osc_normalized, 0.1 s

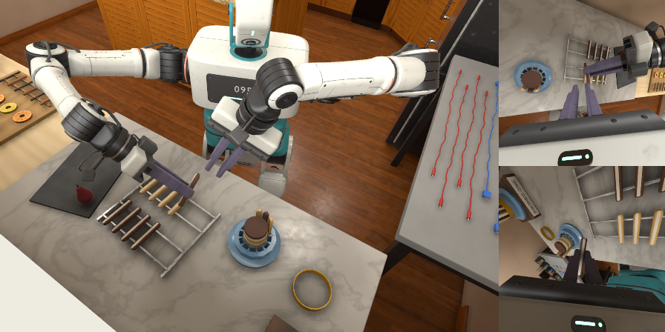R 437 -85 1031, -3 68 -74, -76 -49 -42, 14. L 421 -13 1115, 0 -43 -91, -16 -89 42, 17. Base. Camera 812 98 1618, -63 -6 -77, -15 99 5

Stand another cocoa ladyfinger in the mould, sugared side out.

[-0.029, 0.019, 0.021, 0.055, 0.198, -0.217, 0.84, -0.007, -0.039, -0.010, -0.017, 0.024, 0.078, 0.74, 0.000, 0.000, 0.000]
